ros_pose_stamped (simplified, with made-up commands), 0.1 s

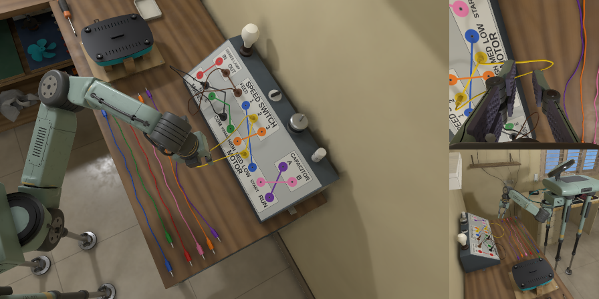R 698 -24 184, 33 -1 -94, -91 24 -33, 21. Base. Camera 531 -303 1008, 26 31 -91, 88 -46 10
pose: {position: {x: 0.6982, y: -0.0235, z: 0.1844}, orientation: {x: -0.607, y: 0.776, z: -0.110, w: 0.130}}
gripper: {position: 0.0210}
base: {forward: 0.0000, left: 0.0000, turn_left: 0.000}

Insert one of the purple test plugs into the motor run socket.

pose: {position: {x: 0.6816, y: -0.0914, z: 0.1663}, orientation: {x: -0.649, y: 0.753, z: -0.105, w: 0.039}}
base: {forward: -0.0001, left: 0.0000, turn_left: 0.000}
